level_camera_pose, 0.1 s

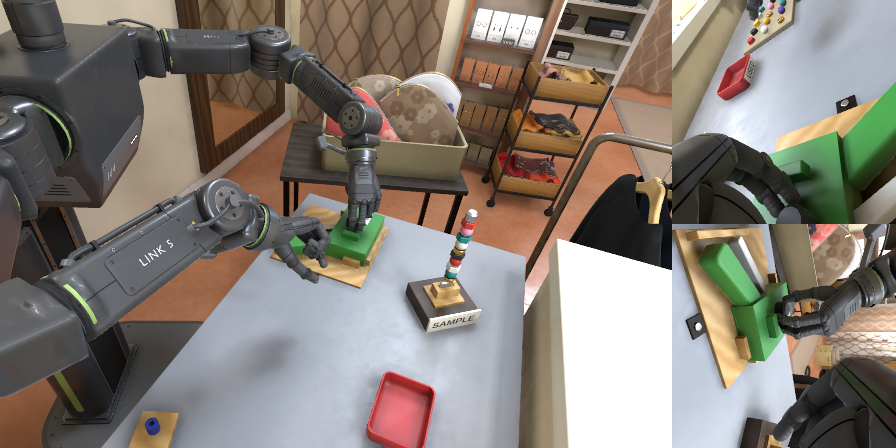R 7 457 455, 61 76 -24, 36 0 93, 12, tips 13 22 104, 13 56 105, 5 37 63, -8 34 55, -18 32 50. L 77 528 675, -1 100 2, -14 -2 99, 31, tips 12 -18 104, 20 -61 105, 5 -61 105, -9 -34 55, -18 -33 49. Base. Camera 585, 5 63 78, 100 -8 0
R502614364561576476536500593012t500500500i500500500m500500500r500500500l500500500 L519632419499600502486498599031t500500500i500500500m500500500r500500500l500500500 B500500500

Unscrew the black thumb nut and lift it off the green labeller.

Ri500501500 L519632419499600500534500594031
